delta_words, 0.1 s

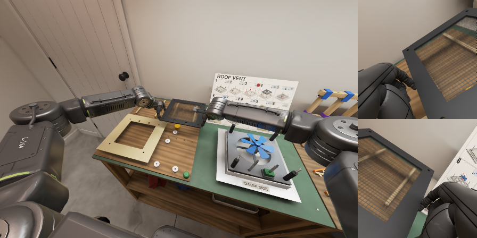R 128 444 461, -19 98 6, 27 -1 96, 32, tips 10 10 105, 11 71 105, 5 37 56, -8 33 51, -18 33 46. L -92 444 520, 20 98 -5, -26 1 -97, 43, tips 9 -1 105, 12 -77 106, 6 -37 62, -8 -33 55, -18 -33 50. Base. Camera 542, 0 68 73, 100 0 0

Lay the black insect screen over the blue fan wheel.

R left 7 up 34 near 63 ccw 1 open 6t503496500i502503500m500500502r500501499l500501500 L left 3 up 35 near 63 tipaway 0 close 2t505498500i502503500m500500500l500500500 B500500500
